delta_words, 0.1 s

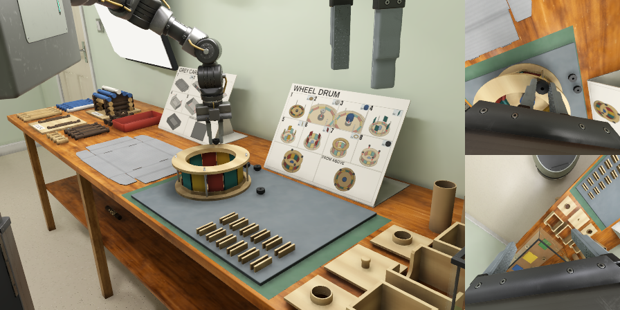R 134 80 464, 0 100 0, -10 0 99, 110. L -82 435 1303, 0 100 0, 99 0 12, 24. Base. Camera 552, -2 35 94, 100 6 0

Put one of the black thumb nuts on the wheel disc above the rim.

R right 1 L down 2 near 2 cw 28 close 24 B500500500
